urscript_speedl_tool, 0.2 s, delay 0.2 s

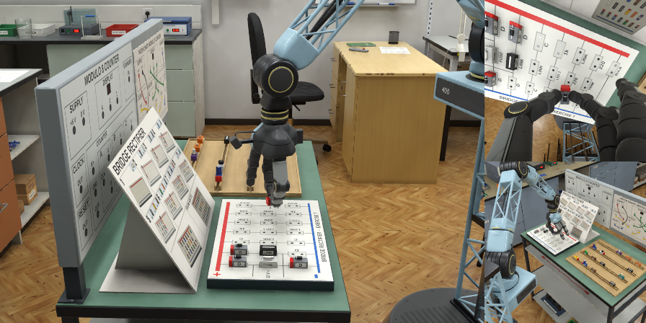R 70 526 1180, 1 100 1, -23 -1 97, 10, tips 0 -18 174, 30 99 175, 0 16 176, -30 98 175. Camera 630, 0 35 94, 100 1 0

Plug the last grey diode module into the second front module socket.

speedl(in_tool([-0.045, -0.233, 0.028, -0.01, 0.00, 0.49]), a=5)
rq_move(255)
set_thumb([0.000, 0.000, 0.000])
set_index([0.000, 0.000, 0.000])
set_middle([0.000, 0.000, 0.000])
set_ring([0.000, 0.000, 0.000])
